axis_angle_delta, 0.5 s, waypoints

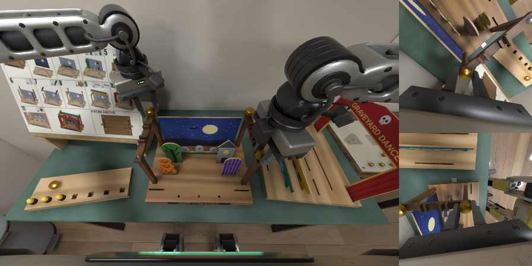R 290 -149 220, 0 0 -100, -99 -16 0, 26. L 440 151 221, 0 0 -100, -56 83 0, 31. Base. Head 0 52. Camera 115 0 526, 61 0 -79, 0 -100 0

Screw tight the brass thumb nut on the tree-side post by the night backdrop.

right position: 0.0 0.1 0.0; rotation: 0.25 -0.09 0.96 0.2; gripper: 1.7
left position: -0.1 0.0 0.1; rotation: 0.00 -0.01 1.00 66.0
base: 0.0 0.0 0.0
head: 0.0 -0.1
